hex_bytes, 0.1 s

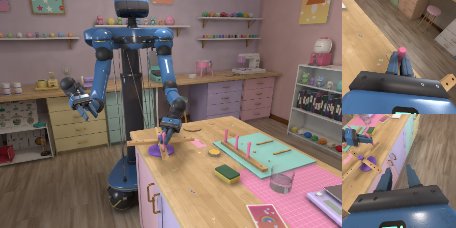R -389 365 1036, 62 59 -52, -63 0 -77, 40. L -37 474 976, -35 55 -76, -92 -2 40, 12. Base. Camera 594, 0 33 95, 100 1 0

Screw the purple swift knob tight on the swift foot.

8008008008008008009297ED80280F800800800FF2800800800
